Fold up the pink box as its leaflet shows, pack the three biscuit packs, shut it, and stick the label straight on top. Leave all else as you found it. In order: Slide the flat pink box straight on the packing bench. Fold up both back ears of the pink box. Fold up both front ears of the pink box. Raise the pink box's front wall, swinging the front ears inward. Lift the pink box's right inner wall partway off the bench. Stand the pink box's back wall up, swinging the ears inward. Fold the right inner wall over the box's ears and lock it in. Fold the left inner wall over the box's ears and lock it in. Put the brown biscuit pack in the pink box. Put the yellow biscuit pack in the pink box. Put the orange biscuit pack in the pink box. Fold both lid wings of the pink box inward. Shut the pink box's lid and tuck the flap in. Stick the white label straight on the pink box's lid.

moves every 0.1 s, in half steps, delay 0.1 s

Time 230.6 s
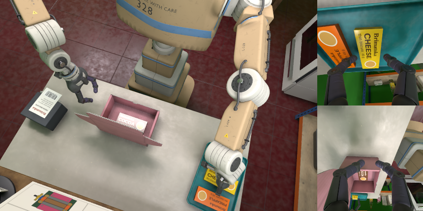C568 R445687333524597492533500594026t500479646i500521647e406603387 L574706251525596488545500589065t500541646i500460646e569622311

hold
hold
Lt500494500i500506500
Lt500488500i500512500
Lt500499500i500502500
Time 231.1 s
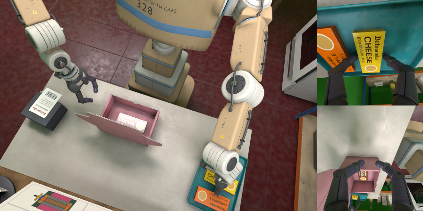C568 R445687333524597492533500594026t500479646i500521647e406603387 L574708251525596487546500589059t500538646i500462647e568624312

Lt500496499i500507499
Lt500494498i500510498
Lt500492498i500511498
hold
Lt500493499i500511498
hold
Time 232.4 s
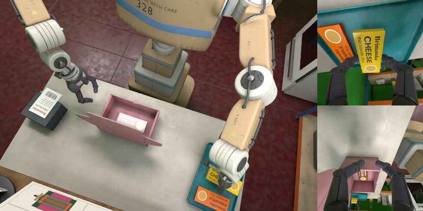C568 R445687333524597492533500594026t500479646i500521647e406603387 L574697251524596486550500586051t500534646i500467646e574614311

L490434526500536500500
L482454536500546500500
L475468541502556501500
L472482544503564499500
L470490543501566498500
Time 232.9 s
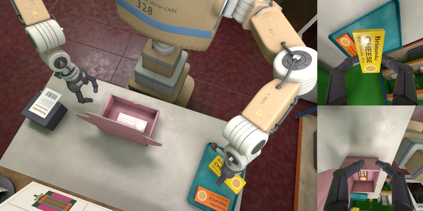C568 R445687333524597492533500594026t500479646i500521647e406603387 L570682257517596478577501564051t500534646i500467646e590598313

L470494543500562500500
L470496543502562501500e533490510
L473496542502564501500e529490510
L472498544502564501500
L470498543502564501500e529508505
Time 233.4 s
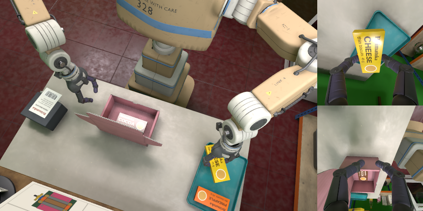C568 R445687333524597492533500594026t500479646i500521647e407603387 L562681267503596472599500511051t500534646i500467646e601594316

L471496541500562500500e525512503
L471496541500562500500e518506504
L470498543500562500500
L470498543502562501500
L471496541502564501500
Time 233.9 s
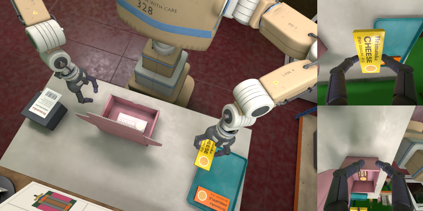C568 R445687333524597492533500594026t500479646i500521647e407603387 L554681278488596475589499455051t500534646i500467646e608595318

L469496541502564501500
L468496542500564500500
L467496544500564500500
L468496542500564500500e486492497
L464496542500564500500
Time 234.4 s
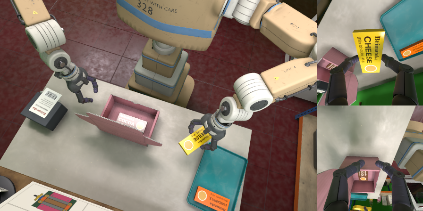C568 R445687333524597492533500594026t500479646i500521647e407603387 L546681288476596486550500413051t500534646i500467646e609595318

L459496542500564500500
L453498542502560501500
L442498541502556501500
L430496539500548500500
L418496536500540500500
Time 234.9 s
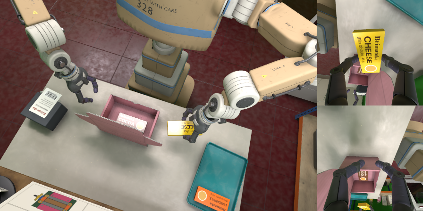C568 R445687333524597492533500594026t500479646i500521647e407603387 L534681299473596501497500400051t500534646i500467646e601593316

L403498530500526500500e404492491
L389498526499516502500
L386498524499512502500
L386498524499510502500
L386498524499508502500
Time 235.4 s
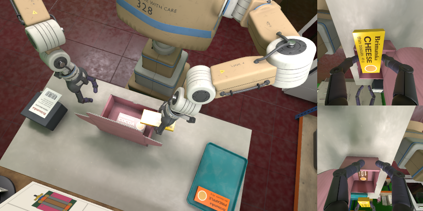C568 R445687333524597492533500594026t500479646i500521647e407603387 L508681306474596508473500404051t500534646i500467646e576592314

L391500522499508502500
L421514517499506502500
L453526510499504502500
L485520504
L499508502
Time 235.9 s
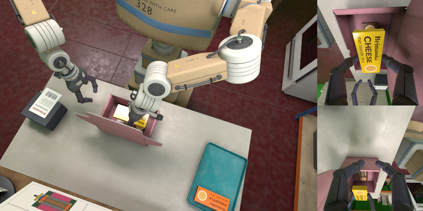C568 R445688333524597492533500594026t500479646i500521647e407603387 L484684310474596510467501406051t500534646i500467646e554597319

hold
hold
L502526501
L502558501
L502576501
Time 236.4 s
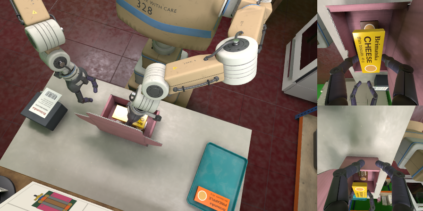C568 R445687333524597491533500594026t500479646i500521647e406603387 L483687310474596509467500406051t500534646i500467646e553599319

L502570501
L504554502
L504536502498500499500t500495500i500508499
L504518502t500498500i500503500
Lt500501500i500499500
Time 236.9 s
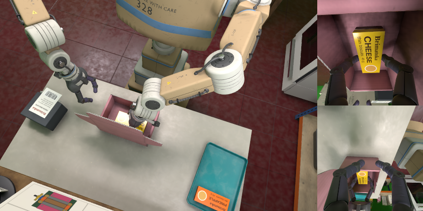C568 R445687333524597492533500594026t500479646i500521647e406603387 L483704310474596509467500406051t500534646i500467646e550610318

Lt500503500i500497500
Lt500505500i500495500
Lt500507500i500493500
Lt500504500i500495500
hold
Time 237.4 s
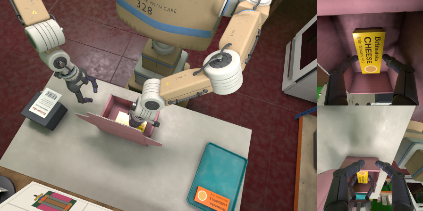C568 R445687333524597492533500594026t500479646i500521647e407603387 L484705310474596509467500406062t500540646i500462646e550611318

hold
hold
L502464501e499472502
L504432502
L506408501
L515406501t500506500i500494500
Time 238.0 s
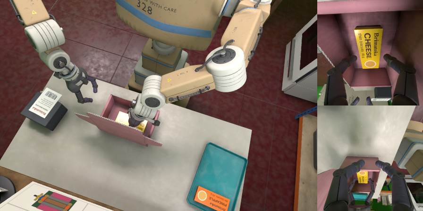C568 R445687333524597492533500594026t500479646i500521647e407602387 L484698310474596509467500406066t500542646i500459646e551605318

L548418492t500518500i500482500
L589444486t500527500i500471500
L624468478t500524500i500476500
L643486476t500516499i500482499
L648496474502500501500i500492499e631490493
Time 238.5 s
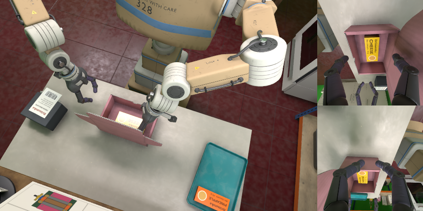C568 R445687333524597492533500594026t500479646i500521647e407603387 L500681307474596508467499406118t500568647i500433647e569593315

L649498468502494501500t500503499e630494503
L634498450503480504500
L617498428501464507500e610532511
L590500415499450511500
L567500408500442513500
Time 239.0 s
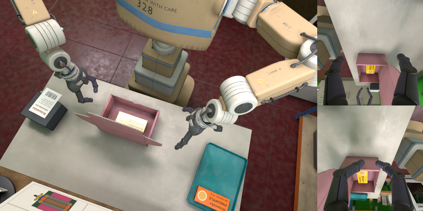C568 R445687333524597492533500594026t500479646i500521647e407603387 L535681296469595505480499402126t500576645i500425646e603594316

L547498407499438515500
L542498409498438513500
L539496412499436511500
L538496414499436511500
L536496417500436509500
